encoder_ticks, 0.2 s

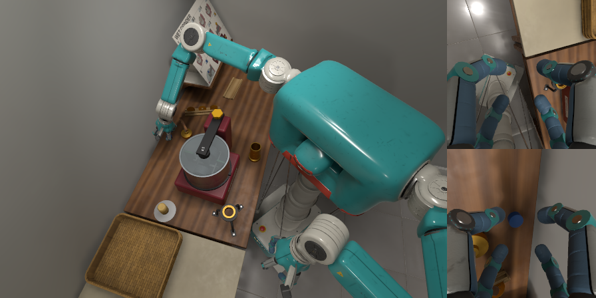R joints 81 87 -122 97 74 -41 134, 405 -591 952, 18 -27 -95, -14 -96 25, 49, tips 0 -31 123, 31 0 123, 0 31 123, -31 0 123. L joints 84 57 -58 123 87 -91 -116, 412 151 1200, 29 -10 -95, 89 -32 31, 46, tips 0 30 123, 30 0 123, 0 -30 123, -30 0 123. Torso joints 577. Base. Camera 535 147 1885, -27 -45 -85, -80 60 -5
2966,3043,659,3147,2887,1587,3569,49,0,-31,123,31,0,123,0,31,123,-31,0,123,3002,2694,1387,3450,3035,1009,729,46,0,30,123,30,0,123,0,-30,123,-30,0,123,577,0,0,2048

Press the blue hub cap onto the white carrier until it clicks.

2905,3061,670,3070,3050,1655,3427,49,0,-31,124,32,0,123,0,31,124,-31,0,124,3001,2694,1386,3449,3034,1010,728,46,0,30,123,30,0,123,0,-30,123,-30,0,123,577,0,0,2048
